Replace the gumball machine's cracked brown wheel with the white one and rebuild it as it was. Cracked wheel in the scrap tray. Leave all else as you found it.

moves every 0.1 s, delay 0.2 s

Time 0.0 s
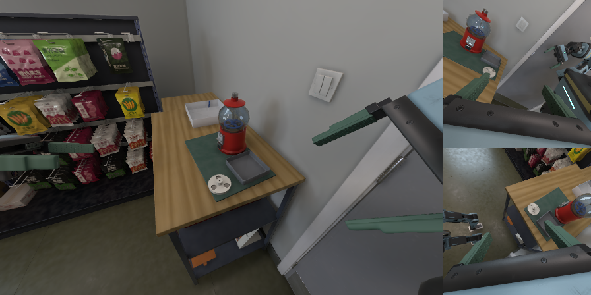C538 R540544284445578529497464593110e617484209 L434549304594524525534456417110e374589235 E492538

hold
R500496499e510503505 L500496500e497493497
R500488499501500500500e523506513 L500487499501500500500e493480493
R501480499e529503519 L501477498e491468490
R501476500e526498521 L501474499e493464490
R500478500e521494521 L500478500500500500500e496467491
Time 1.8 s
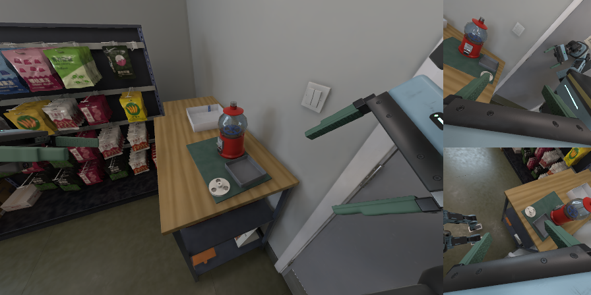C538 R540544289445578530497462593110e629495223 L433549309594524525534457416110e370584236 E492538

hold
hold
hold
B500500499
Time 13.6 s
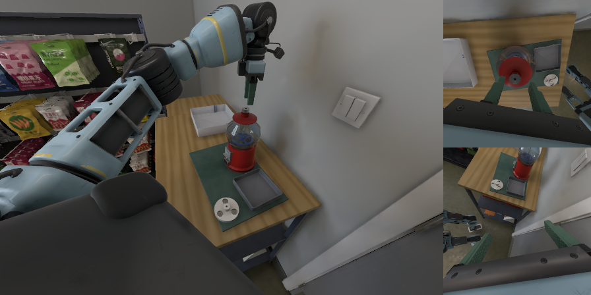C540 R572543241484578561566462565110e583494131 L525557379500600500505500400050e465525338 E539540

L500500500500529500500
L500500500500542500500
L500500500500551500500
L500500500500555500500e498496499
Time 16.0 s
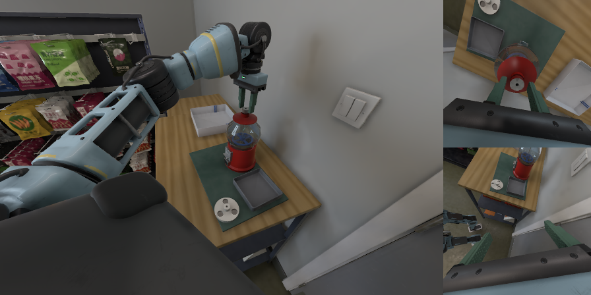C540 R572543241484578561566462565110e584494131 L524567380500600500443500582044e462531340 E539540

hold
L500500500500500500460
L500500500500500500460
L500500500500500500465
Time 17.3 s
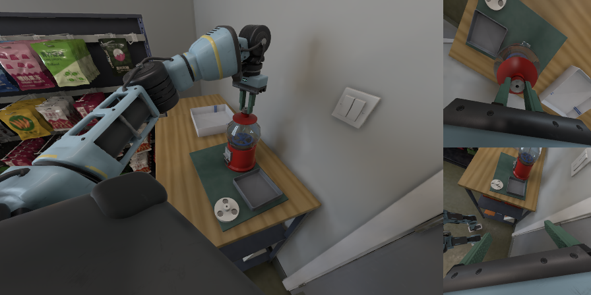C540 R572543241484578561566462565110e584494131 L524568380500600500433500575027e461532340 E539540

L500500500500445499500
L500500500500445499500
L500500500500444499500
L500500500500444499500
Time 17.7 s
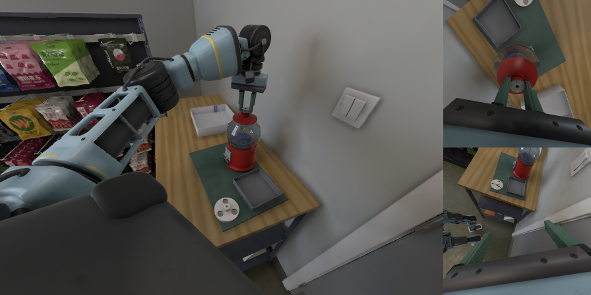C540 R572543241484578561566462565110e584494131 L524568380499600500405499530027e461532340 E539540

L500500500500444499500
L501500500500443499500
L501500500501443499500e497495499
L501500500501444498500
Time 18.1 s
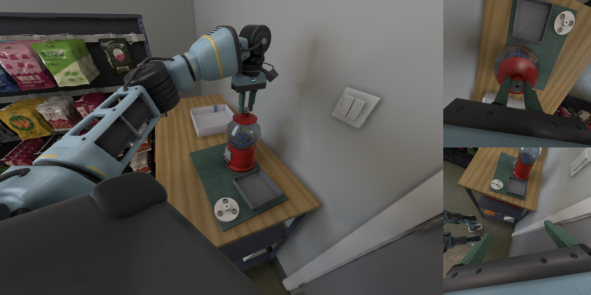C540 R572543241484578561566462565110e584494131 L524568380499600500413499450027e462532340 E539540

L501500500501444498500
L501500500501443499500
L501500500501444499500
L501500501501444499500
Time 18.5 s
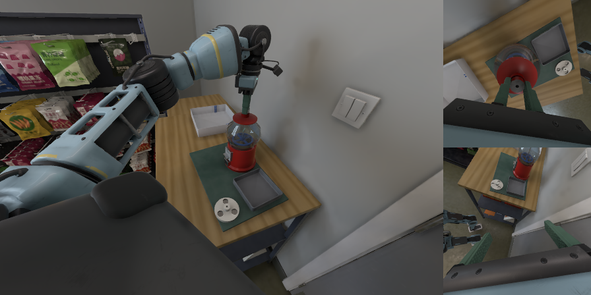C540 R572543242484578561566462565110e584494131 L524568380499600499479499402027e462530340 E539540

L501500501502444499500
L501500501502444499500
L501500501501444499500
L501500501501444500500
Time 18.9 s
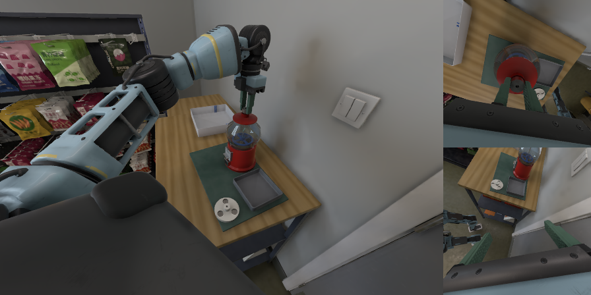C540 R572543242484578561566462565110e584494131 L524568379500600499559499419027e461530340 E539540

L501500501501443500500
L500500501501443500500
L500500501501444500500
L500500501501444500500e500495500
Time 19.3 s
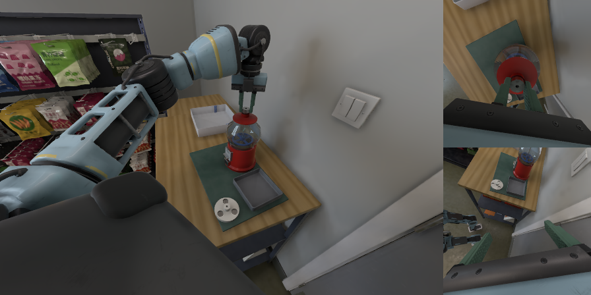C540 R572543242484578561566462565110e584494131 L524568379500600499599500489027e461530340 E539540

L500500501501443500500
L500500501501443500500
L500500501501444500500
L500500501500444500500
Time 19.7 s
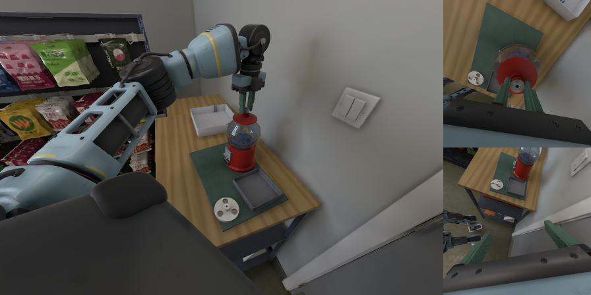C540 R572543241484578561566462565110e584494131 L524567379500600500575500566027e460529340 E539540

L500500501500444500500
L500500500500448500500
L500500500500468500500
L500500500500489500500
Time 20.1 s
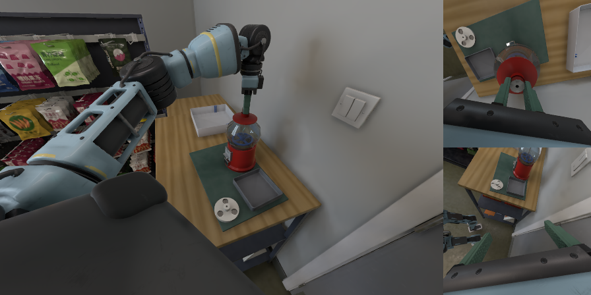C540 R572543241484578561566462565110e584494131 L524567380500600500501500600027e461529340 E539540

hold
hold
L500500500500514500510
L500500500500530500500
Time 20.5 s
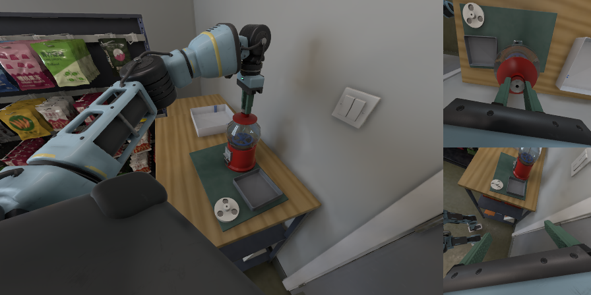C540 R572543241484578561566462565110e584494131 L524567380500600500473500596027e461529340 E539540

L500500500500543500500
L500500500501552500500
L500500500501555500500
L500500500500556501500
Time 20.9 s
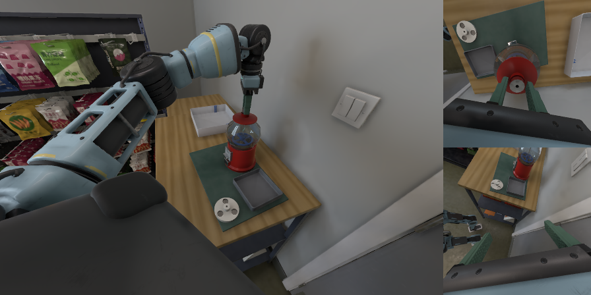C540 R572543241484578561566462565110e584494131 L524567379500600500511500599037e461529340 E539540

L500500500500556501500
L500500500500557501500e500497499
L499500500500557500500
L500500500500556500500
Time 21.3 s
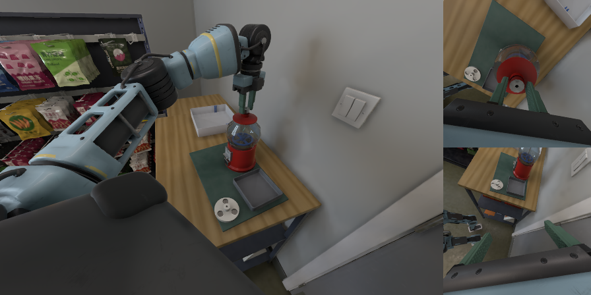C540 R572543241484578561566462565110e584494131 L524567379500600500581500559037e461530340 E539540

L500501501500556500500
L501500500500556500500
L500500500501556500500
L500500500501557501500
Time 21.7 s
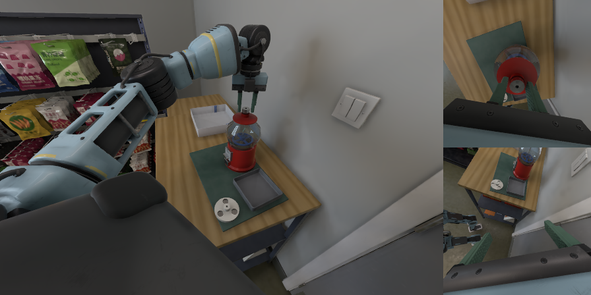C540 R572543242484578561566462565110e584494131 L524567380500600500598500480037e461530340 E539540

L499500500500557501500
L500500500500556500500
L500500500500556500500
L500500500500556501500
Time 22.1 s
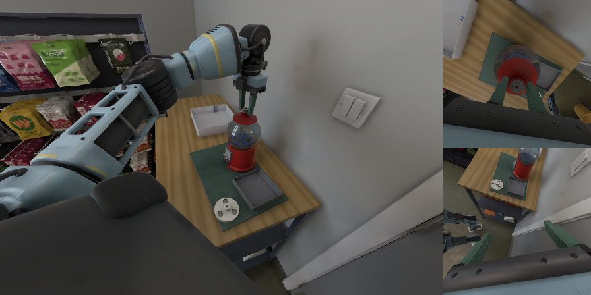C540 R572543242484578561566462565110e584494131 L524567380500600500551500414037e461530340 E539540

L500500500500557501500
L500500500500557500500
L500500500500556500500
L500500500500556500500
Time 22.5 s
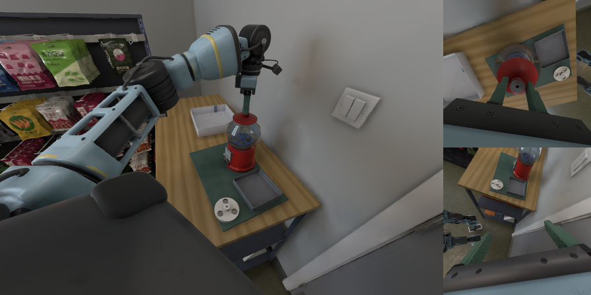C540 R572543242484578561566462565110e584494131 L524567380500600500470500405037e461531340 E539540

L500500500500557500500
L500500500500556501500
L500500500501556501500
L500500500500557500500
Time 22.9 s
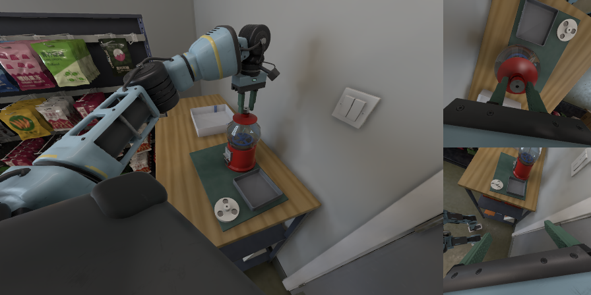C540 R572543242484578561566462565110e584494131 L524567380500600500409500459037e461532340 E539540

L500500500500556500500
L500500500500555501500e500497499
L500500500500548501500
L500500500500535500488
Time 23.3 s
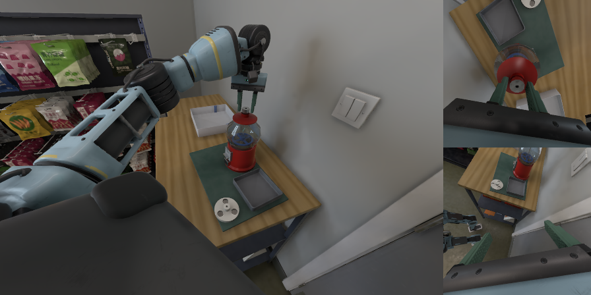C540 R572543242484578561566462565110e584494131 L524567380500600500408500539037e461532341 E539540

L500501500500507500500
L500500500500479500500
L500499500500458500500
L500499500500448500495
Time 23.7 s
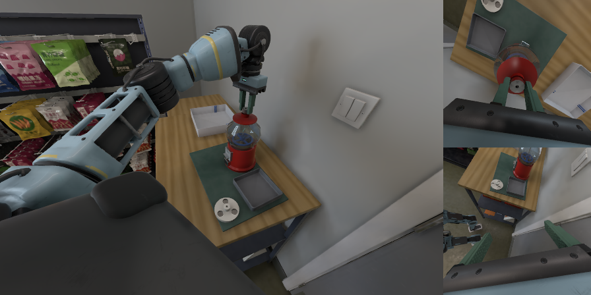C540 R572543242484578561566462565110e584493131 L524568380500600500436500576029e461532341 E539540

L500499500500444499500
L500499500500443499500
L500499500500444499500
L500499500500444499500
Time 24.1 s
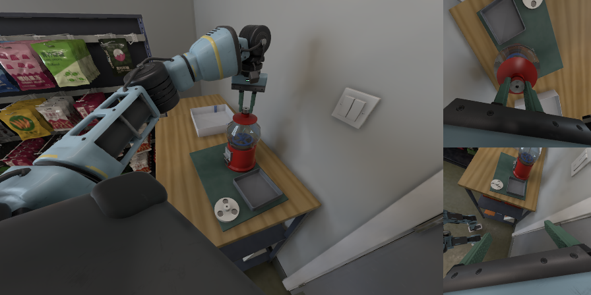C540 R572543242484578561566462565110e584493131 L524568380499600500401499516028e461532340 E539540

L500499500500444499500
L500499500500443499500e499496500
L501499500501443499500
L500500500501444499500
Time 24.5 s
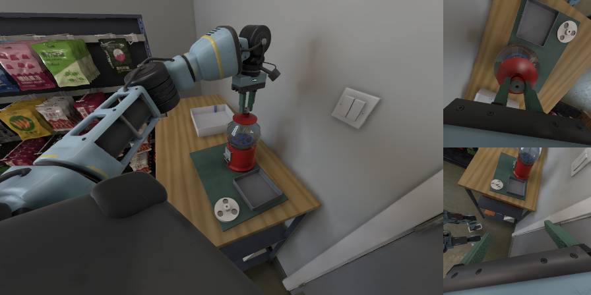C540 R572543242484578561566462565110e584493131 L524568380499600499422499438028e462532340 E539540

L500499500501444499500
L501499500501444499500
L501499500501443499500
L501499500501443499500
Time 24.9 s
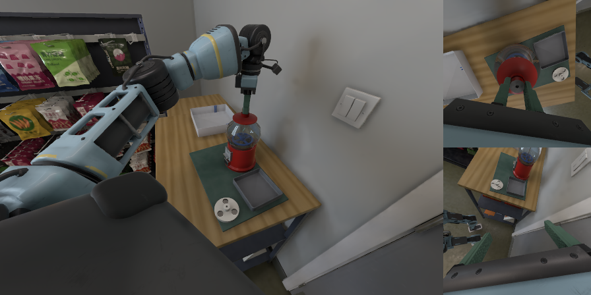C540 R572543241484578561566462565110e584493131 L524567379499600499493499400028e461531340 E539540

L500499501501443499500
L500500501501443499500
L500500501501444500500
L500499500501444500500e498496499
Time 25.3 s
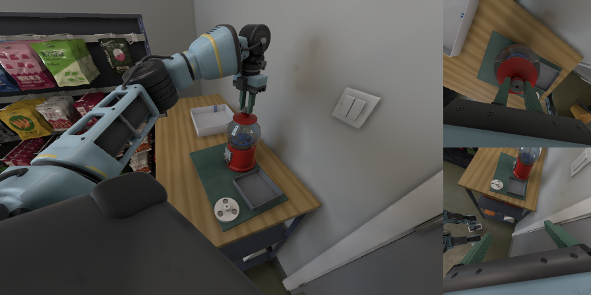C540 R572543241484578561566462565110e584494131 L524567379500600499570499429028e461531340 E539540

L500499500500444500500
L500499501500443500500
L500499500500444499500
L500500500500444499500
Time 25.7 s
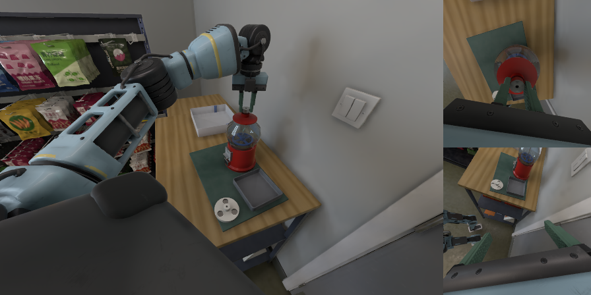C540 R572543242484578561566462565110e584493131 L524567379500600500600500504028e461530340 E539540

L500500501500444499500
L500499500500443499500
L500499500500443499500e500496500
L500499500501445499500
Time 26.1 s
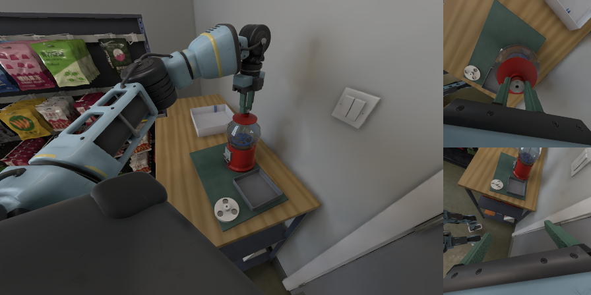C540 R572543242484578561566462565110e584494131 L524567380500600500565500576028e461530340 E539540

L500500500501453499500
L500500500501462499500
L500500500501478499500
hold
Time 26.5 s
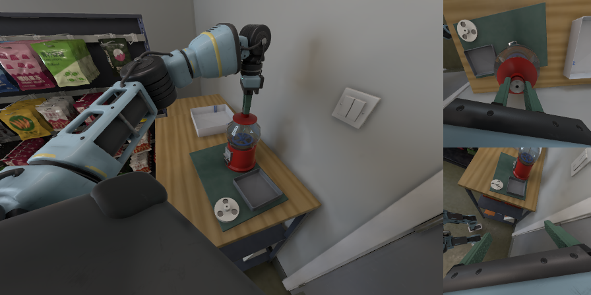C540 R572543242484578561566462565110e584493131 L524567380500600500492500600028e461529340 E539540

hold
hold
L500500500500515500510
L500500500500530500509
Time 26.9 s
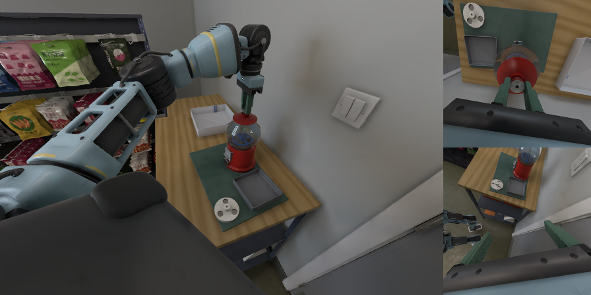C540 R572543242484578561566462565110e584493131 L524567380500600500472500596028e461529340 E539540

L500500501501543500500
L500500501501552500500
L500500500501556500500
L500500500500557501500
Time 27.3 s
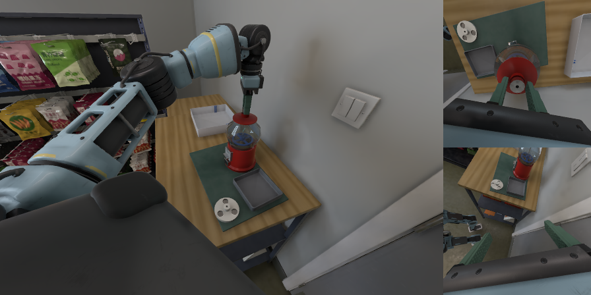C540 R572543242484578561566462565110e584494131 L524567380500600500511500599037e461529340 E539540

L500500500500556501500
L501500500500556500500
L500500500500557500500
L500500500500556501500
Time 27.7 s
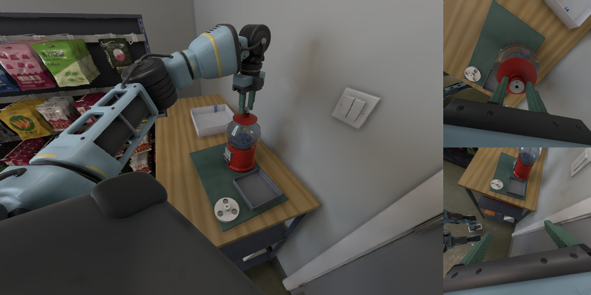C540 R572543242484578561566462565110e584494131 L524567380500600500581500559037e461530340 E539540

L500500500501556500500
L500500500501557500500e497499500
L499500500500557500500
L500499500500556501500
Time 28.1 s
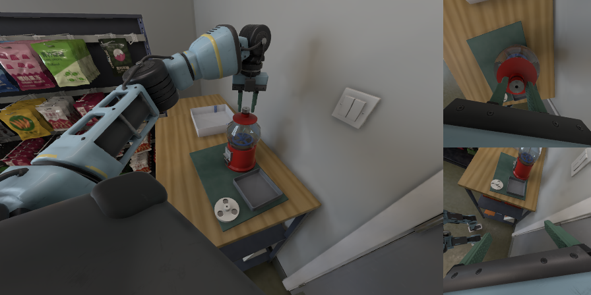C540 R572543242484578561566462565110e584493131 L524567380500600500598500480037e461531340 E539540

L500500500500556501500
L501500500500557500500
L500500500500557500500
L500500500500556500500
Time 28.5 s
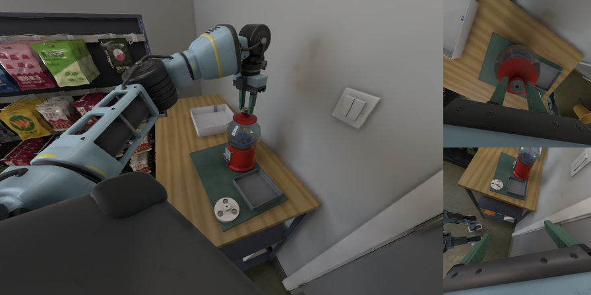C540 R572543242484578561566462565110e584493131 L524567380500600500551500414037e461531340 E539540

L500500500500556501500
L500500500500557501500
L500500500500557500500
L500500500500556500500
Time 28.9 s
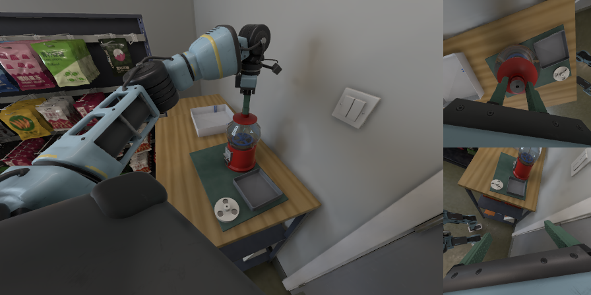C540 R572543242484578561566462565110e584493131 L524567380500600500470500405037e461531340 E539540

L500500500500556500500
L500500500500557500500
L500500500500556501500
L500500500501557501500e500498500
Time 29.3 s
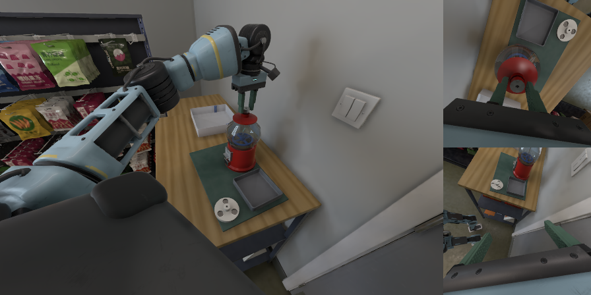C540 R572543242484578561566462565110e584493131 L524567380500600500409500458037e461532340 E539540

L500500500500557500500
L499500500500555500500
L500500500500547500500
L500500500500535501488
